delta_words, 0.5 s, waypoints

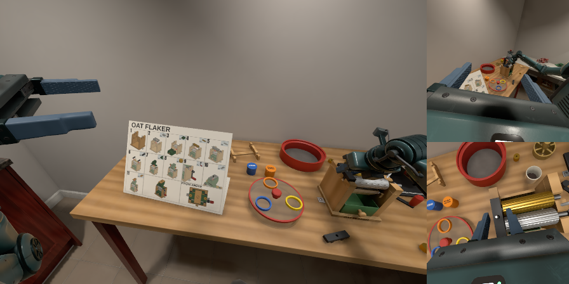R 457 389 407, 8 83 55, 99 0 -15, 36. L -190 84 239, 90 7 44, 43 12 -90, 110. Base. Camera 1436, 0 56 83, 100 0 0

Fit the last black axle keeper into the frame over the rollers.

R left 2 up 53 near 9 cw 1 L right 0 B500500500
